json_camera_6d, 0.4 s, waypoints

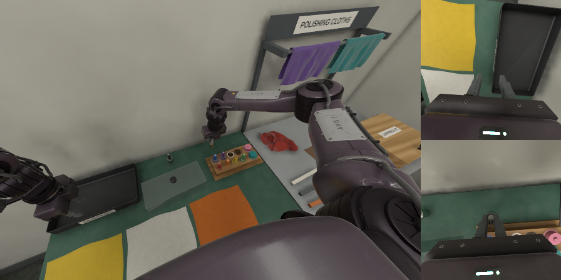R 8 -4 774, -9 47 88, 92 -29 25, 14. L -439 224 484, 0 66 75, -39 -69 60, 39. Base. Camera 685, 0 -66 -76
{"right": {"position": [0.008, -0.004, 0.774], "rotation": [-0.372, -0.835, 0.406, 0.924, -0.289, 0.252], "gripper": 0.014}, "left": {"position": [-0.439, 0.224, 0.484], "rotation": [-0.920, 0.296, -0.258, -0.392, -0.693, 0.605], "gripper": 0.039}, "base": [0.000, 0.000, 0.000]}

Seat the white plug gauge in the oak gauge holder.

{"right": {"position": [0.077, -0.004, 0.758], "rotation": [-0.371, -0.834, 0.408, 0.924, -0.286, 0.255], "gripper": 0.000}, "left": {"position": [-0.439, 0.224, 0.484], "rotation": [-0.916, 0.299, -0.268, -0.401, -0.691, 0.601], "gripper": 0.039}, "base": [0.000, 0.000, 0.000]}
